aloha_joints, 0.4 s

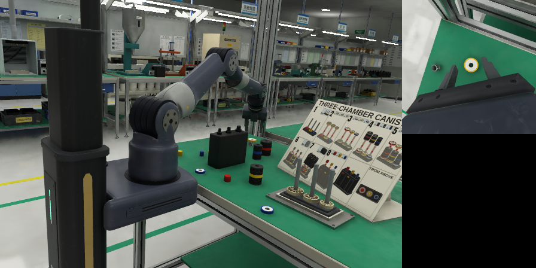R joints -14 69 36 13 52 151, 766 221 61, 35 27 -90, 61 -79 0, 59. Torso joints 464. Base. Camera -428 -757 413, 64 73 -25, 76 -64 7
[-0.251, 1.206, 0.622, 0.221, 0.902, 2.637, 0.54, 0.464, 0.000, 0.000, 0.000]

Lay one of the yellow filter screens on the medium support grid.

[-0.249, 1.230, 0.624, 0.227, 0.877, 2.628, 0.54, 0.464, 0.000, 0.000, 0.000]
